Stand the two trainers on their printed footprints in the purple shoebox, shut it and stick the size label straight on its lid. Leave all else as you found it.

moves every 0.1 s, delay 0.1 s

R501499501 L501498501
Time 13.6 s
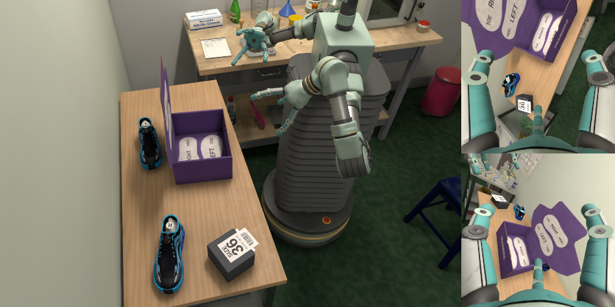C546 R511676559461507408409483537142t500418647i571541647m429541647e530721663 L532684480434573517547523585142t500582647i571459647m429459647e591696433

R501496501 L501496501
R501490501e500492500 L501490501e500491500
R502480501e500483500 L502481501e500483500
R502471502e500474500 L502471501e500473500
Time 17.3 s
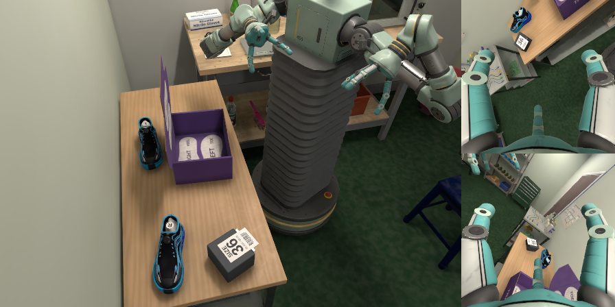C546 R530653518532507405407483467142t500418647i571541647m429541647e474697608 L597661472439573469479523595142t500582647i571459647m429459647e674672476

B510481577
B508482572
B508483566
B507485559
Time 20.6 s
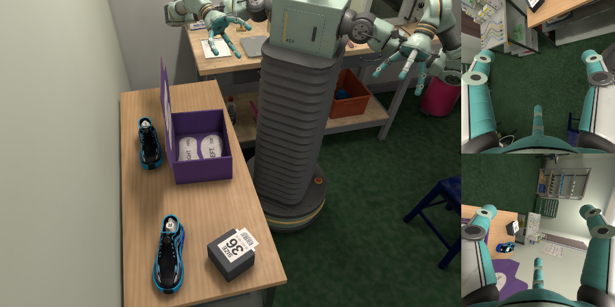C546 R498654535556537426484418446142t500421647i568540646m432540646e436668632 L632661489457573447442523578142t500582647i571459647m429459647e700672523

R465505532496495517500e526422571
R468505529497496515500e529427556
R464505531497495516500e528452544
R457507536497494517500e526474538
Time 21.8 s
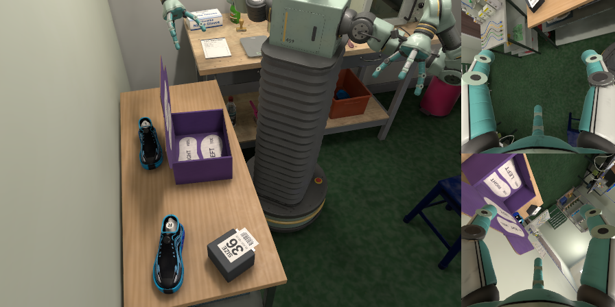C546 R449666573540562433552424461142t500421647i568540646m432540646e455644675 L632661489457573447442523578142t500582647i571459647m429459647e700672523

R449534522504485524500
R450538515505484525500
R453543505506482524500
R458547495507481523500
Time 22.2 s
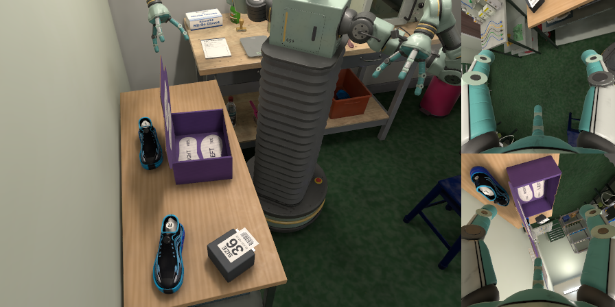C546 R428680582530576442580447472142t500421647i568540646m432540646e451647670 L632661489457573447442523578142t500582647i571459647m429459647e700672523

R464550483508481521500
R471551473508481520500
R478548465508482517500
R484545460507484515500
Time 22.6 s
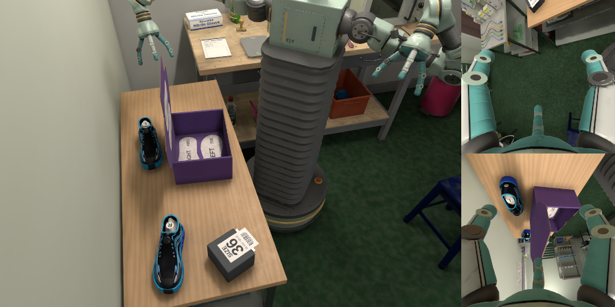C546 R416696578523586454594468487142t500421647i568540646m432540646e445651660 L631661489457573447442523578142t500582647i571459647m429459647e700672523

R490540459507487512500
R494536460506488510500
R497532462505489508500
R499530462505490507500
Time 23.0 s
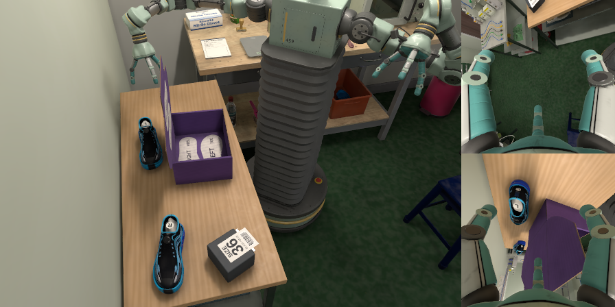C546 R411713562516593467599484505142t500421647i568540646m432540646e437660640 L632661488457573447442523578142t500582647i571459647m429459647e700672523

R500529461505491507500
R501528460505491506500
R502528459504491506500
R503527459504492505500
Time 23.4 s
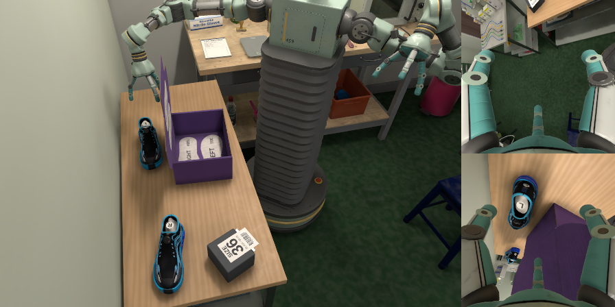C546 R410724548513596474598491516142t500421647i568540646m432540646e435667624 L632661489457573447442523578142t500582647i571459647m429459647e700672523

R504525461504493505500
R504522464504493504500
R504519468503494504500
R504517472502495503500
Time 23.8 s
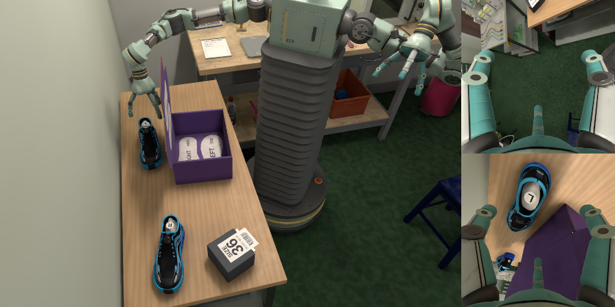C546 R411733535510598480597495525142t500421647i568540646m432540646e436673608 L632661488457573447442523578142t500582647i571459647m429459647e700672523

R504512479502496502500
R503506488
hold
hold
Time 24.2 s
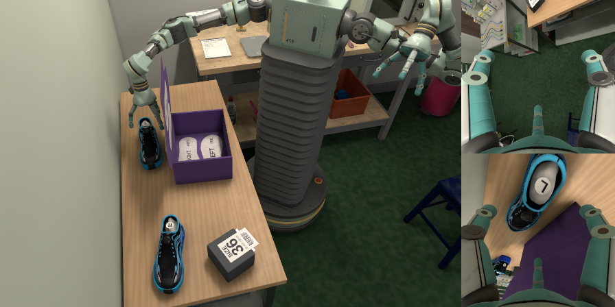C546 R412738527509598483596496529142t500421647i568540646m432540646e438675601 L632661488457573447442523578142t500582647i571459647m429459647e700672523

hold
hold
hold
R501498502
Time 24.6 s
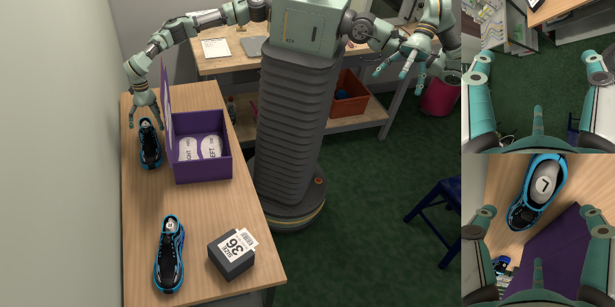C546 R412737527509598483596496529142t500421647i568540646m432540646e438675601 L632661489457573447442523578142t500582647i571459647m429459647e700672523

hold
hold
hold
Re500497498
Re499491498
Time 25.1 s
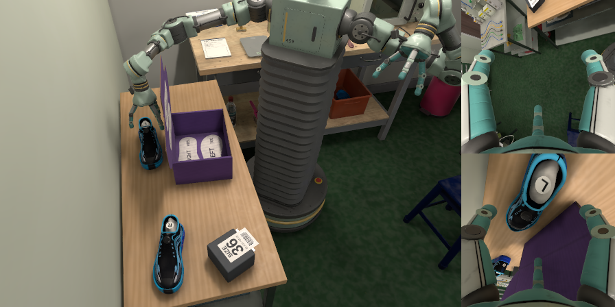C546 R413737528509598483596496529142t500421647i568540646m432540646e438674602 L632661488457573447442523578142t500582647i571459647m429459647e700672523

Re498486498
Re498483498
Re498483496
Re498482495
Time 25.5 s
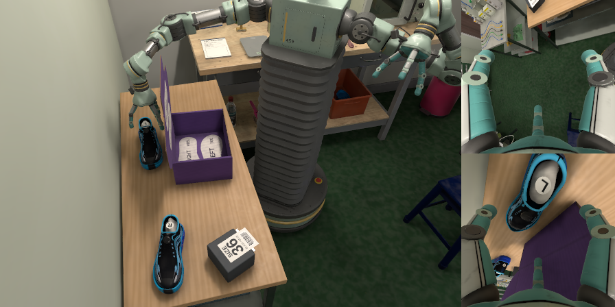C546 R413737528509598483596497529142t500421647i568540646m432540646e436669602 L632661488457573447442523578142t500582647i571459647m429459647e700672523

Re499482495
Re499484494
Re500483494
Re500484492
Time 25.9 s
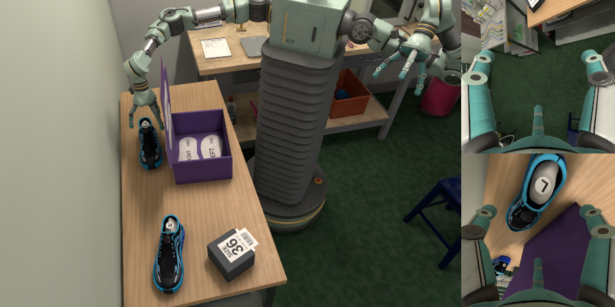C546 R413737528509598483596497529142t500421647i568540646m432540646e436663601 L632661488457573447442523578142t500582647i571459647m429459647e700672523

Re501484493
Re501483491
Re501483491
Re502483490 Le500500500
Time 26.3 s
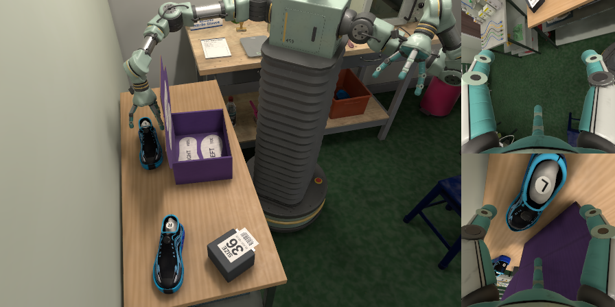C546 R413737528509598483596496529142t500421647i568540646m432540646e436658599 L632661488457573447442523578142t500582647i571459647m429459647e700672523

Re503485490
hold
hold
hold
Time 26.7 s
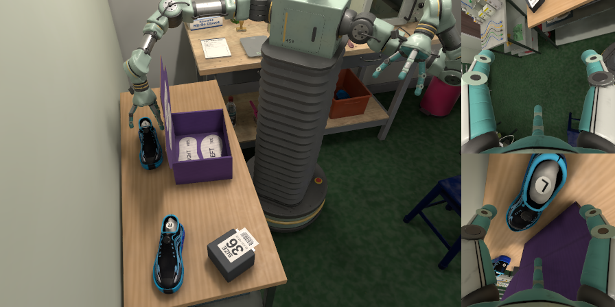C546 R413737528509598483596497529142t500421647i568540646m432540646e437653597 L632661488457573447442523578142t500582647i571459647m429459647e700672523

hold
R500509501t500507500i495497500m505497500
R499520500t500513500i489494500m511494500e501519493 Le500500500
R497533498t500512500i490494500m510494500
R496539497t500508500i490494500m510494500
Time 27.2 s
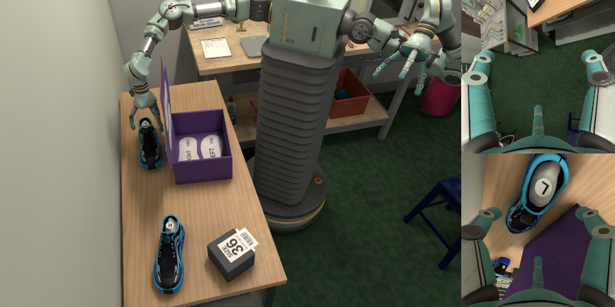C546 R412743527509598483596496529120t500433647i559534647m441534647e437657595 L632661489457573447442523578142t500582647i571459647m429459647e700672523

R495540497t500504500i490494500m510494500
R494537499499500501500t500503500i490494500m510494500
R494530499t500505500i490494500m510494500
R495525500t500507500i490494500m510494500
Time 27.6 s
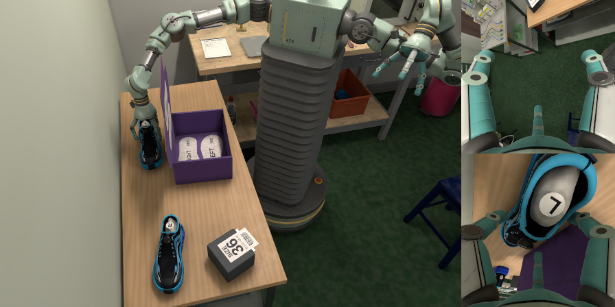C546 R410757526509598483596497529099t500438647i548528647m452528647e439667590 L632661488457573447442523578142t500582647i571459647m429459647e700672523

R498515500t500508500i490494500m510494500
Rt500509500i490493501m510494500
R500506500t500509500i496496501m504498500
Rt500509500i497497501m504498500
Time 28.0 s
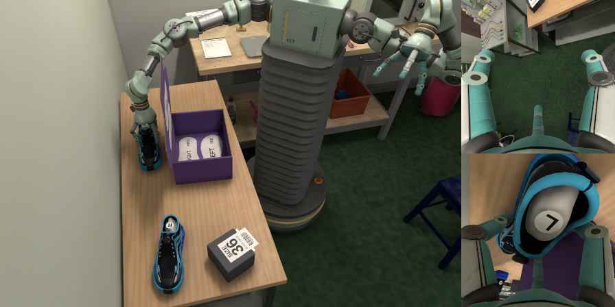C546 R409760526508598483596497529076t500448647i537522646m463521647e440671588 L632661489457573447442523578142t500582647i571459647m429459647e700672523

Rt500500499i497497500m504497499
R501504501499500500500t500507499i487490498m514492497
Rt500515498i478485494m522487493
Rt500519497i477485493m522487492
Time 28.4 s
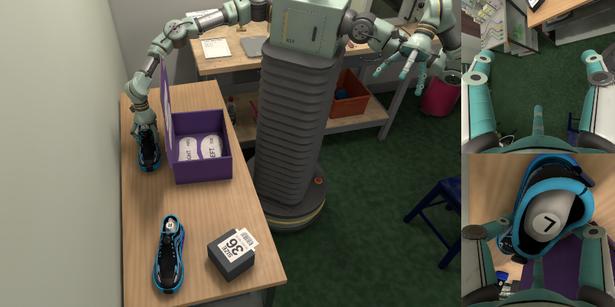C546 R409760526508598483596497529068t500450646i533521645m469519646e441671587 L632661488457573447442523578142t500582647i571459647m429459647e700672523

Rt500525495i481486493m519485492
R500501502i482485492m517485492
Rt500521497i487486495m512486495
Rt500517498i492488497m507488497
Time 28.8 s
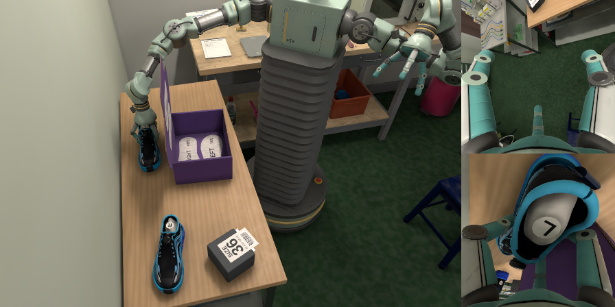C546 R409760526508598482596498529048t500452646i517518643m484518642e440671588 L632661488457573447442523578142t500582647i571459647m429459647e700672523

Rt500513499i499491499m501491499
Rt500509499i503494500m497494500
Rt500507500i505495501m494496502
Rt500505500i507496502m492497502
Rt500504500i508497502m491497502
hold
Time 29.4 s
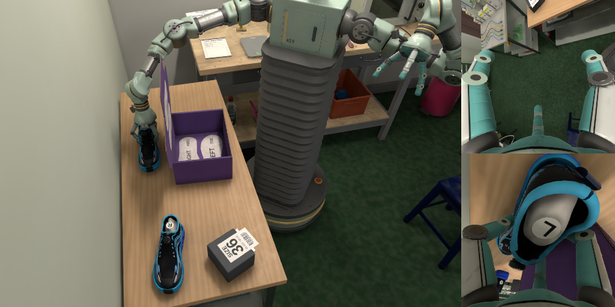C546 R409760526508598482596498529052t500451646i520519644m481518644e440671588 L632661488457573447442523578142t500582647i571459647m429459647e700672523

Rt500506500i505496501m496496501
R501500502t500509499i500493499m501494499
R501493502t500512499i497492498m504492498
R501484502
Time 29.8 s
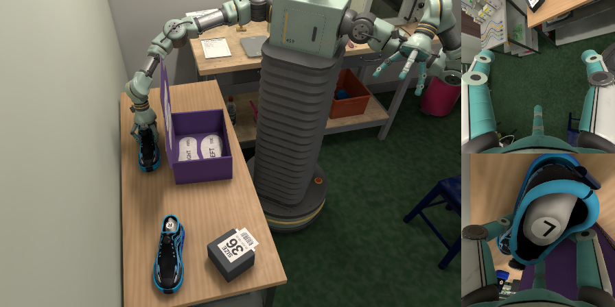C546 R409760526508598482596498529055t500450646i522519645m478518645e440671588 L632661488457573447442523578142t500582647i571459647m429459647e700672523

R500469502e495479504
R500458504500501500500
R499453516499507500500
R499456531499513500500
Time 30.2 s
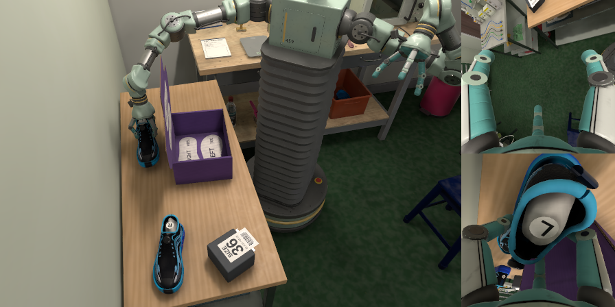C546 R409749527508598482596497527054t500450647i522518645m479518644e438662593 L632661488457573447442523578142t500582647i571459647m429459647e700672523

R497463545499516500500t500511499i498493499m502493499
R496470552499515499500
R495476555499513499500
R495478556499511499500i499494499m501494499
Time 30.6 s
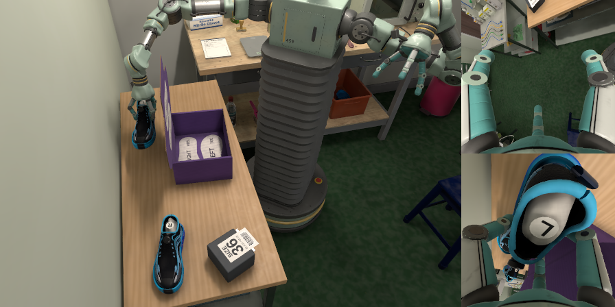C546 R407738541505598480599498511052t500452647i521517645m479516645e435655609 L632661489457573447442523578142t500582647i571459647m429459647e700672523

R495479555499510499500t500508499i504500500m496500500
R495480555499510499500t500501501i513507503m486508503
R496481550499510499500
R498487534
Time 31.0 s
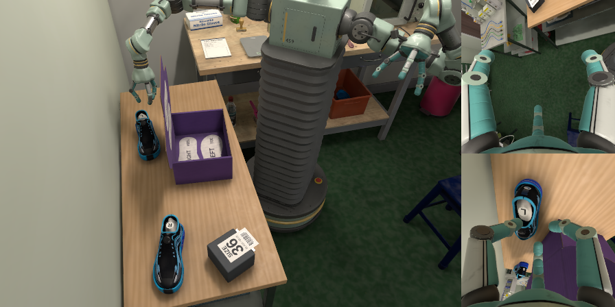C546 R405731562502597478600497496055t500462646i530517646m470517646e436653635 L632661489457573447442523578142t500582647i571459647m429459647e700672523

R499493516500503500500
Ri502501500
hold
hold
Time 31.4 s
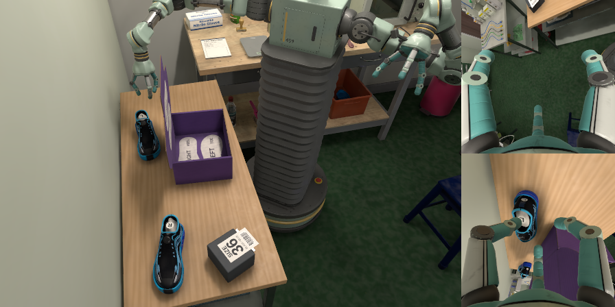C546 R404729566502597477600497493061t500461647i533519647m467520647e437654639 L632661489457573447442523578142t500582647i571459647m429459647e700672523

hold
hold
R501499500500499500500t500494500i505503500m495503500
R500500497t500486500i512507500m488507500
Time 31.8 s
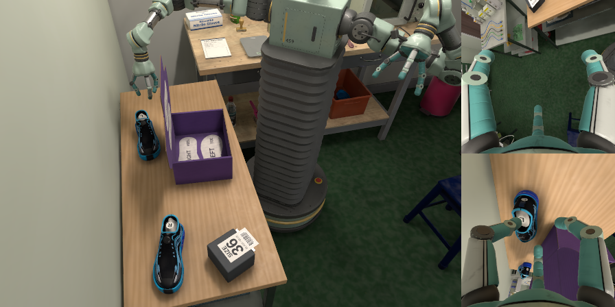C546 R404729566502597478600497494064t500460647i535520647m466520647e437654639 L632661489457573447442523578142t500582647i571459647m429459647e700672523

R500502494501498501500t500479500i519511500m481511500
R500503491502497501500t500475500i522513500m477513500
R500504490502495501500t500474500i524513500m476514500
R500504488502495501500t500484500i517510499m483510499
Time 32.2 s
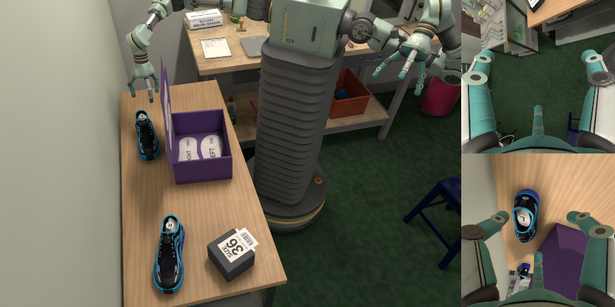C546 R404731563502598480600497497121t500431647i559534648m441534648e436653635 L632661488457573447442523578142t500582647i571459647m429459647e700672523

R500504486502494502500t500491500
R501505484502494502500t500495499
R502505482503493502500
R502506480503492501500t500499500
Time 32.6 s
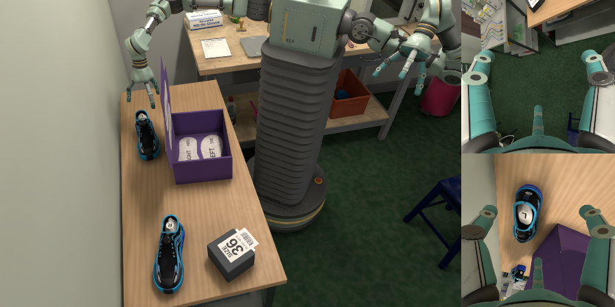C546 R404733558502598482600499504141t500421647i568539647m432539647e435653627 L632661489457573447442523578142t500582647i571459647m429459647e700672523

R503505479504491501500
R503505479504491501500t500501500
R503504479504491502500
R504504480504491502500
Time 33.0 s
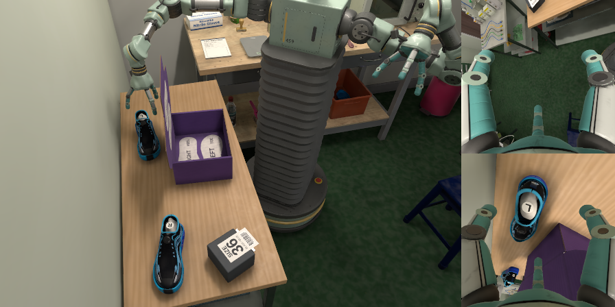C546 R405735551502599487599500514141t500421647i568540646m432539647e434653619 L632661488457573447442523578142t500582647i571459647m429459647e700672523

R504503480503492501500
R504502482503492500500
R503502484503493500500
R503501486503493501500
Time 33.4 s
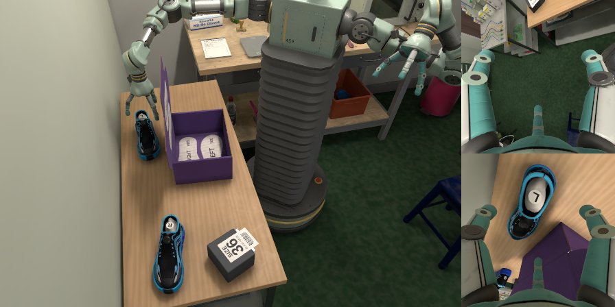C546 R406736544502600491597500524141t500421646i568540646m432539647e434654610 L632661488457573447442523578142t500582647i571459647m429459647e700672523

R503500489502495501500
R503499490502496500500
R502499493501497500500
R502499495501497500500
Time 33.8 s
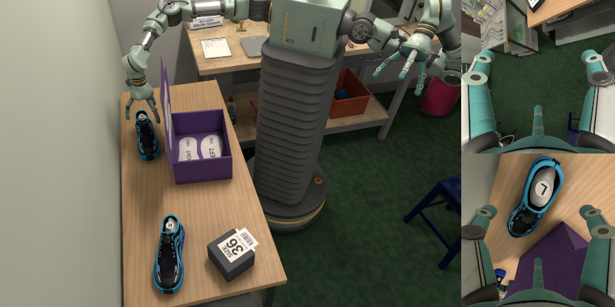C546 R407737539503600495595499531141t500421646i568540646m432539647e435655602 L632661488457573447442523578142t500582647i571459647m429459647e700672523

R501499498e502498491
hold
hold
hold
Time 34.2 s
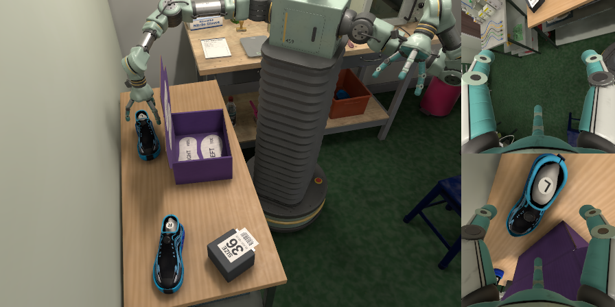C546 R407737538502600495595499532141t500421646i568540646m432539647e436654601 L632661488457573447442523578142t500582647i571459647m429459647e700672523

hold
R500509501t500509500i493495500m507496500
R500520501t500512500i489494500m510494500
R499533500t500511500i490494500m510494500
R498539499t500507500i490494500m510494500
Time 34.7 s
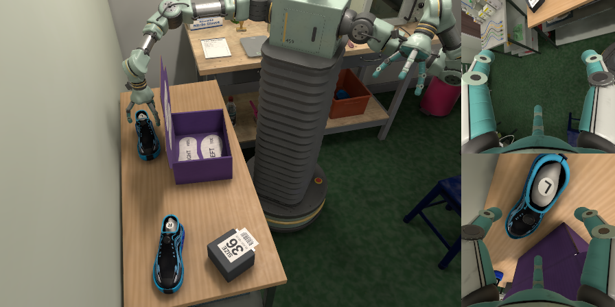C546 R407741538502600495595499532122t500431647i560535647m440535647e436655600 L632661489457573447442523578142t500582647i571459647m429459647e700672523

R496540499t500505500i490494500m510494500
R495537499t500504500i490494500m510494500
R495531500t500505500i490494500m510494500
R496525499t500507500i490494500m510494500
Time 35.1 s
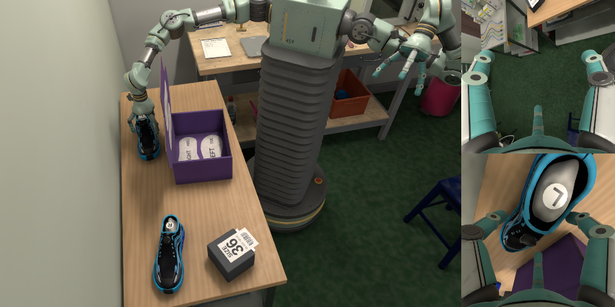C546 R405757538503600495595499532097t500439647i547527647m453527647e438666594 L632661488457573447442523578142t500582647i571459647m429459647e700672523

R497515500t500509500i490494500m510494500
R499506500t500509500i490494500m510494500
Rt500509500i501501500m499500500
Rt500503500
